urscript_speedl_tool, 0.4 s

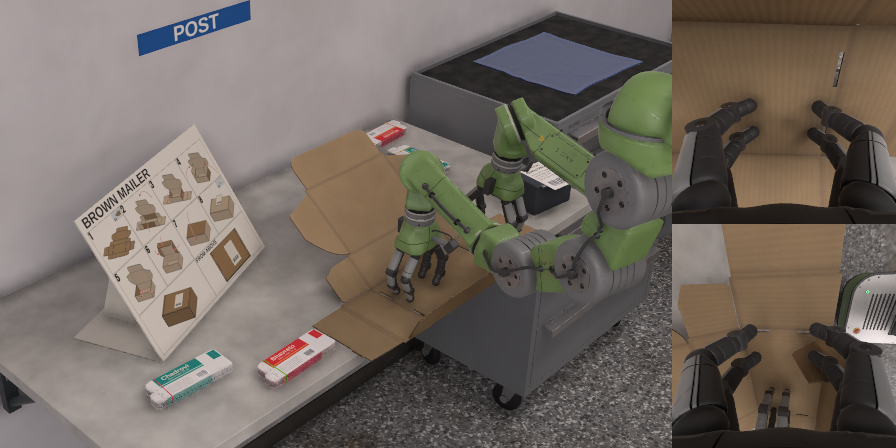R 320 1086 1813, -11 99 11, 71 15 -69, 58, tips 18 -37 146, 18 36 146, -18 37 146, -18 -37 146. L 160 1144 1686, 0 100 1, -70 1 -72, 61, tips 18 38 147, 18 -38 147, -18 -38 147, -18 37 146. Base. Camera 1161, 0 51 86, 100 0 0

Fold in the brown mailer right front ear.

speedl(in_tool([-0.104, 0.088, 0.033, -0.23, 0.01, -0.01]), a=5) # right
rq_move(139) # right
set_thumb([0.000, 0.000, 0.000]) # right
set_index([0.000, 0.000, 0.000]) # right
set_middle([0.000, 0.000, 0.000]) # right
set_ring([0.000, 0.000, 0.000]) # right
speedl(in_tool([0.001, 0.001, 0.000, 0.00, 0.00, 0.00]), a=5) # left
rq_move(124) # left
set_thumb([0.000, 0.000, 0.000]) # left
set_index([0.000, 0.000, 0.000]) # left
set_middle([0.000, 0.000, 0.000]) # left
set_ring([0.000, 0.000, 0.000]) # left
set_base([0.000, 0.000, 0.000])
